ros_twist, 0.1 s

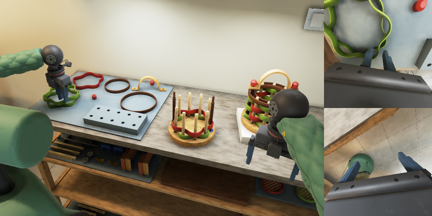R 524 -485 139, 0 0 -100, 0 -100 0, 110. L 555 433 58, 0 0 -100, -2 -100 0, 28. Camera -93 -517 718, 70 44 -57, 53 -85 -1

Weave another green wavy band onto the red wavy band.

right_twist: {linear: {x: 0.000, y: 0.000, z: 0.000}, angular: {x: 0.00, y: 0.00, z: 0.00}}
right_gripper: {position: 0.110}
left_twist: {linear: {x: -0.004, y: -0.002, z: -0.007}, angular: {x: 0.00, y: 0.00, z: 0.00}}
left_gripper: {position: 0.028}
